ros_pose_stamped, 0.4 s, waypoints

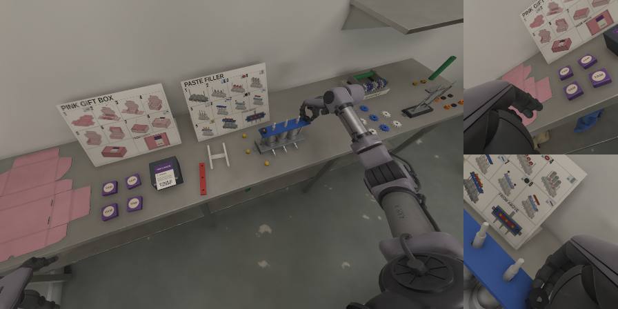R 520 -663 146, 0 0 -100, 100 -4 0, 20, tips 12 26 124, 22 61 125, 5 62 125, -11 40 63, -27 38 57. L 443 359 216, 0 0 -100, -100 0 0, 96, tips 15 12 123, 26 -105 124, 5 -106 125, -16 -106 122, -40 -102 103. Base. Head -34 58. Camera 217 -38 775, 44 -30 -85, -56 -83 0
right_pose: {position: {x: 0.5200, y: -0.6633, z: 0.1463}, orientation: {x: -0.721, y: -0.693, z: -0.001, w: 0.002}}
right_gripper: {position: 0.0203}
right_thumb: {thumb_x: 0.0119, thumb_y: 0.0260, thumb_z: 0.1238}
right_index: {index_x: 0.0217, index_y: 0.0609, index_z: 0.1251}
right_middle: {middle_x: 0.0050, middle_y: 0.0617, middle_z: 0.1251}
right_ring: {ring_x: -0.0114, ring_y: 0.0401, ring_z: 0.0626}
right_little: {little_x: -0.0272, little_y: 0.0379, little_z: 0.0567}
left_pose: {position: {x: 0.4431, y: 0.3590, z: 0.2162}, orientation: {x: 0.707, y: -0.707, z: 0.000, w: 0.000}}
left_gripper: {position: 0.0960}
left_thumb: {thumb_x: 0.0150, thumb_y: 0.0120, thumb_z: 0.1231}
left_index: {index_x: 0.0259, index_y: -0.1054, index_z: 0.1244}
left_middle: {middle_x: 0.0050, middle_y: -0.1062, middle_z: 0.1253}
left_ring: {ring_x: -0.0161, ring_y: -0.1063, ring_z: 0.1217}
left_little: {little_x: -0.0397, little_y: -0.1020, little_z: 0.1032}
base: {forward: 0.0000, left: 0.0000, turn_left: 0.000}
head: {pan: -0.592, tilt: 1.010}

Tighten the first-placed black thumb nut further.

right_pose: {position: {x: 0.5197, y: -0.6646, z: 0.1464}, orientation: {x: -0.867, y: -0.499, z: 0.000, w: 0.001}}
right_gripper: {position: 0.0054}
right_thumb: {thumb_x: 0.0209, thumb_y: 0.0641, thumb_z: 0.1068}
right_index: {index_x: 0.0197, index_y: 0.0392, index_z: 0.1163}
right_middle: {middle_x: 0.0050, middle_y: 0.0418, middle_z: 0.1142}
right_ring: {ring_x: -0.0114, ring_y: 0.0406, ring_z: 0.0586}
right_little: {little_x: -0.0272, little_y: 0.0379, little_z: 0.0540}
left_pose: {position: {x: 0.4430, y: 0.3586, z: 0.2160}, orientation: {x: 0.707, y: -0.707, z: 0.000, w: 0.000}}
base: {forward: -0.0001, left: 0.0001, turn_left: 0.000}
